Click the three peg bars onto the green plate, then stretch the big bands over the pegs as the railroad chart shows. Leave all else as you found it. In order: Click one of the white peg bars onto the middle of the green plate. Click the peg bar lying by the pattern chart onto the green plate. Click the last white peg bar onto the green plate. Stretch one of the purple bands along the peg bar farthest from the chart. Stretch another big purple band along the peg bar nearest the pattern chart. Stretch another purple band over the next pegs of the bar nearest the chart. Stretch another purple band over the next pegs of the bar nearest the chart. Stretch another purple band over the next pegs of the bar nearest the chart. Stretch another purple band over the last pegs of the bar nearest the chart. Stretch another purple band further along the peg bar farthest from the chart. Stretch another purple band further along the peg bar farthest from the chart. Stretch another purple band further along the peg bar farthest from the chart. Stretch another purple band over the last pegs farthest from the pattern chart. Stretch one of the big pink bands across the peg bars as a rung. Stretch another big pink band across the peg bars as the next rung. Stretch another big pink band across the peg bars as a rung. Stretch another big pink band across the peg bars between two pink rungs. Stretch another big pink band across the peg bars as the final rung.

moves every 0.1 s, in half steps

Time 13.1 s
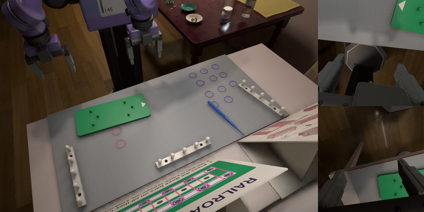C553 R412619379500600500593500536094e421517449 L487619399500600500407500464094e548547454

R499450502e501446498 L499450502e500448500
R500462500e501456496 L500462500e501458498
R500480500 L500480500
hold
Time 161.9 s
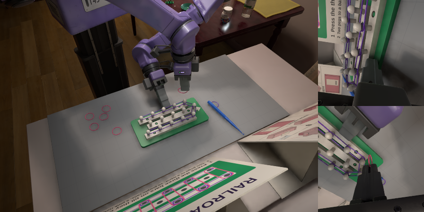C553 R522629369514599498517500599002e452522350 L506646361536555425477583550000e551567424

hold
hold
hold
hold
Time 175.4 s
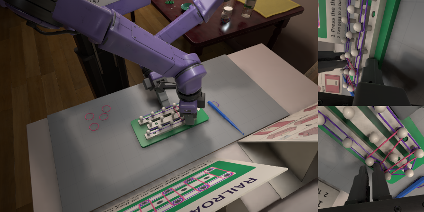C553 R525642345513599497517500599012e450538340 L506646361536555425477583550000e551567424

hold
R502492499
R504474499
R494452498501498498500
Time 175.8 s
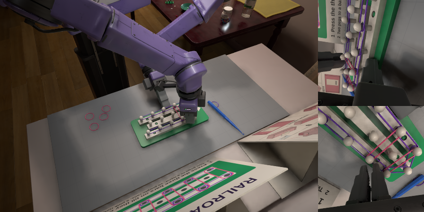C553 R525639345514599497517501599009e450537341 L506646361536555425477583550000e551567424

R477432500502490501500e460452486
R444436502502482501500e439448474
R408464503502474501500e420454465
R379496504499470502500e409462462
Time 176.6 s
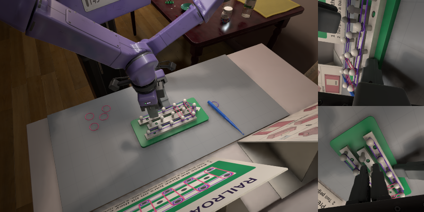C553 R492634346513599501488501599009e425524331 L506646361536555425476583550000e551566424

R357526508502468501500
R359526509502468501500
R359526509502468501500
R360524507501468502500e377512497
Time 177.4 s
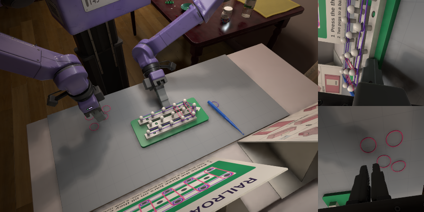C553 R448642349513599506454501589009e385528329 L506646361536555425477583550000e551566424

R443548504501484502500
R469550500
R486544498
R496530499e504522491
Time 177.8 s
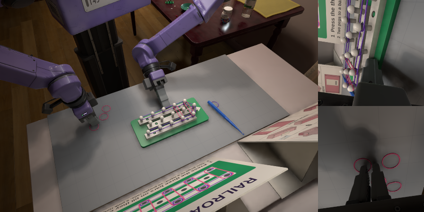C553 R442649349512599507450500586009e381532329 L506646361536555425477583550000e551566424

hold
R501506498
hold
hold
R501504498500500500497
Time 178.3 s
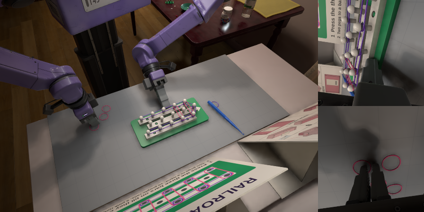C553 R442650349512599507450500586009e381534328 L506646361536555425477583550000e551567424

hold
R501504496500500500497
hold
hold
hold
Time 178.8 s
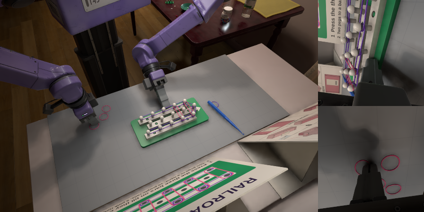C553 R442650349512599507450500586001e381534328 L506646361536555425477583550000e551567424

hold
R502504494501500498505
R502494492
R505478487
R509466482
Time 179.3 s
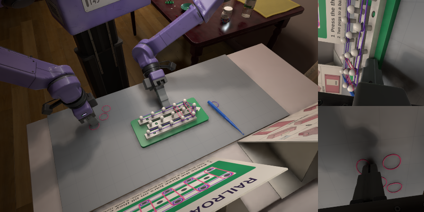C553 R442648348513599507450500586002e380533329 L506646361536555425477583550000e551567424

R515462473
R522458464
R526450455e496472514
R539440463499508502500e507466512
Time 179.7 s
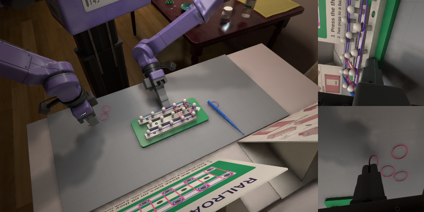C553 R446640343513599507450500587002e379528331 L506646361536555425477583550000e551567424

R558434484499522502500
R579436508499534502500
R595446523501542502500
R604462529502546501500
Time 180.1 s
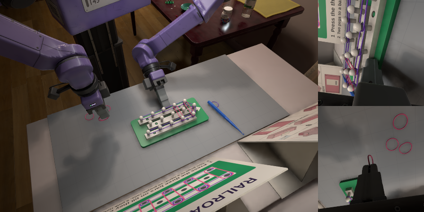C553 R458630344512599504467500595002e388520332 L506646361536555425477583550000e551567424

R609480533502546499500e625464506
R613494534501546498500e632474510
R615504534501546498500e634484516
R611508533501546498500e628490523
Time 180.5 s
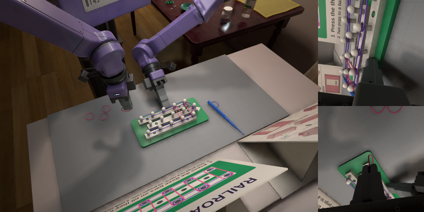C553 R477628350512599500494500600002e411514334 L506646361536555425477583550000e551567424

R604510531501542496500e614496530
R590508526501536496500e594500529
R570506518501528496500e568504524
R546504512501520498500
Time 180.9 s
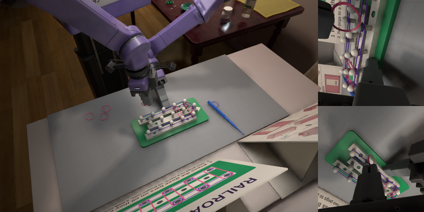C553 R491629355513599498514500599002e428513339 L506646361536555425477583550000e551567423

R524504504
hold
R503502497
hold
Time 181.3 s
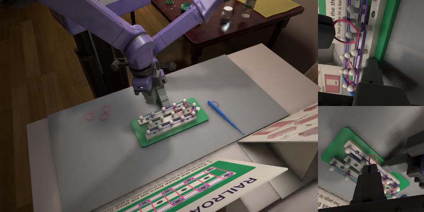C553 R493629355514599497517500598002e431513340 L506646361536555425477583550000e551567424

hold
hold
hold
hold
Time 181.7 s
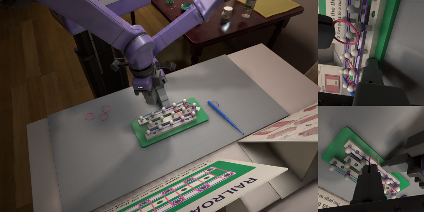C553 R493629355514599497517500598002e431514340 L506646361536555425477583550000e551567424

R501520498
R501534496
R506536483
R513524466
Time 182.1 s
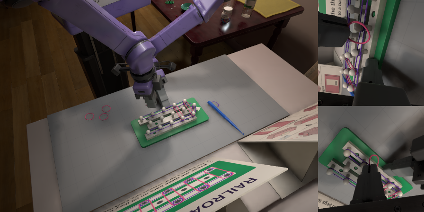C553 R494634354514599497517500599002e433515340 L506646361536555425477583550000e551567424

R513514458
R509510457
R511512457
R516514455
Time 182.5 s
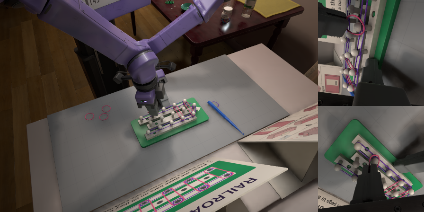C553 R495636347514599498517500599002e432519337 L506646361536555425477583550000e551567424

R525512443e491536477
R535506430
R540502426
R538500427
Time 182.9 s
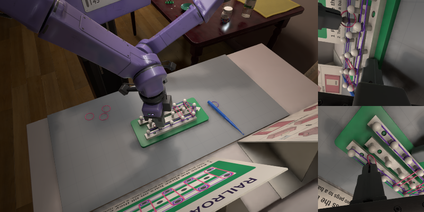C553 R501637337514599498517500599002e431525334 L506646361536555425477583550000e551567424

R529504445
R515510465500500500500
R501524482
R494532490
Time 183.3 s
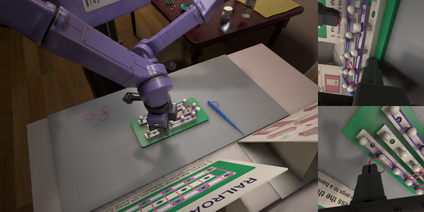C553 R503638331514599498517500599002e432529332 L506646361536555425477583550000e551567424

R508530502
R528518513e524518504
R535508524
R528504526
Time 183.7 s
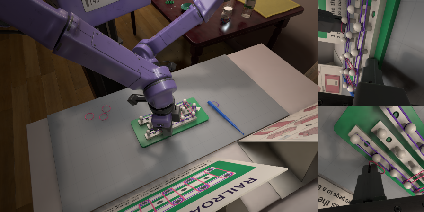C553 R507641333513599497517500599002e435532333 L506646361536555425477583550000e551567424

R511504521
R495506513
R491506504
hold
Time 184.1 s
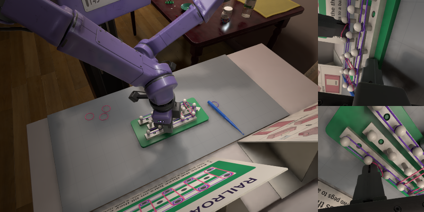C553 R506642336514599497517500598002e437531334 L506646361536555425477583550000e551567424

hold
hold
R507500496
R511496490
R501490480
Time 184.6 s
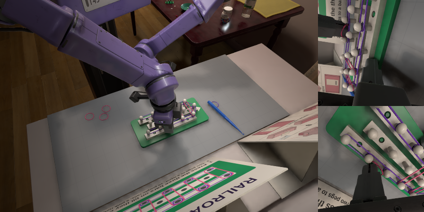C553 R507641335514599497517500599002e437532334 L506646361536555425477583550000e551567424

R485482471
R477472477
R477464492
R483460510
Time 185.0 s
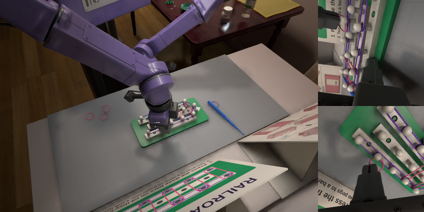C553 R504636333514599498517500599002e433529332 L506646361536555425477583550000e551567424

R484462523
R479474542e485468509
R473486555
R476486552
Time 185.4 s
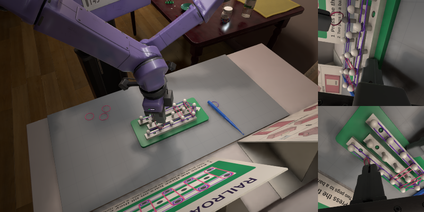C553 R500632340514599497517500599002e430523334 L506646361536555425477583550000e551567424

R482480539
R485482533
R482492537
R478500546
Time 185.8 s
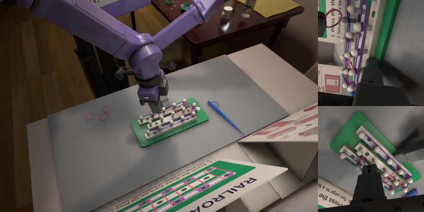C553 R497629347514599497517500598002e429518337 L506646361536555425477583550000e551567424

R477504550
R478504546e506482516
R483504535
R491502520
